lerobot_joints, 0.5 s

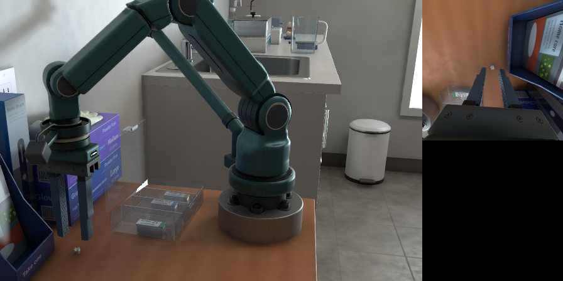R joints 6 34 95 0 51 133, 306 -75 42, 0 0 -100, 65 -76 0, 30. Camera 499 580 397, -53 -79 -31, -83 56 1
{"j1.pos": 6.4, "j2.pos": 34.5, "j3.pos": 94.9, "j4.pos": 0.1, "j5.pos": 50.6, "j6.pos": 132.9, "grip.pos": 37}

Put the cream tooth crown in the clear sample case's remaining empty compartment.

{"j1.pos": 6.4, "j2.pos": 37.0, "j3.pos": 96.4, "j4.pos": 0.1, "j5.pos": 46.4, "j6.pos": 132.9, "grip.pos": 30}
